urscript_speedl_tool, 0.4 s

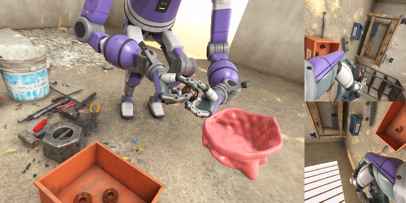R 135 188 384, 79 -34 -52, -21 64 -74, 1, tips 18 35 122, 17 56 123, 6 46 62, -10 43 55. L 142 206 400, -82 -51 -25, 18 -65 74, 29, tips 15 -16 124, 15 -77 125, 7 -44 73, -10 -40 65. Camera 652, 9 52 85, 99 -16 0

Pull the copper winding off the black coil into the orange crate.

speedl(in_tool([0.000, 0.000, 0.000, 0.00, 0.00, 0.00]), a=5) # right
rq_move(255) # right
set_thumb([0.000, 0.000, 0.000]) # right
set_index([0.000, 0.000, 0.000]) # right
set_middle([0.000, 0.000, 0.000]) # right
set_ring([0.000, 0.000, 0.000]) # right
speedl(in_tool([0.004, -0.003, -0.021, 0.00, 0.00, 0.00]), a=5) # left
rq_move(176) # left
set_thumb([0.000, 0.000, 0.000]) # left
set_index([0.000, 0.000, 0.000]) # left
set_middle([0.000, 0.000, 0.000]) # left
set_ring([0.000, 0.000, 0.000]) # left
